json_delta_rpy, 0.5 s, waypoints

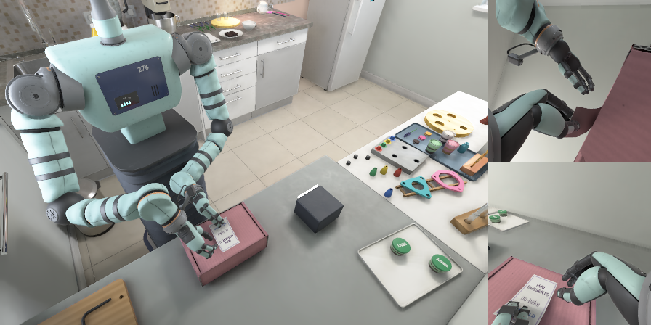R 489 -58 129, 5 53 -85, 96 -26 -11, 13, tips 12 27 105, 18 52 106, 3 52 105. L 443 0 108, 84 19 -50, -53 20 -82, 0, tips 13 -35 104, 17 -45 105, 3 -44 105. Base. Camera 797 -199 775, -53 46 -71, 65 76 0

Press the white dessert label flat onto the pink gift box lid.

{"right": {"position": {"x": 1.1, "y": 56.9, "z": -26.1}, "rotation": {"roll": 0.0, "pitch": -0.2, "yaw": -0.1}, "thumb": {"thumb_x": 0.0, "thumb_y": -0.2, "thumb_z": 0.0}, "index": {"index_x": 0.0, "index_y": 0.1, "index_z": 0.2}, "middle": {"middle_x": 0.0, "middle_y": -0.1, "middle_z": 0.3}}, "left": {"position": {"x": -3.0, "y": -0.3, "z": -9.7}, "rotation": {"roll": 0.1, "pitch": 0.0, "yaw": 0.0}, "thumb": {"thumb_x": -0.5, "thumb_y": -4.3, "thumb_z": -1.4}, "index": {"index_x": 0.0, "index_y": 4.9, "index_z": -2.0}, "middle": {"middle_x": 1.0, "middle_y": 3.1, "middle_z": -1.0}}}
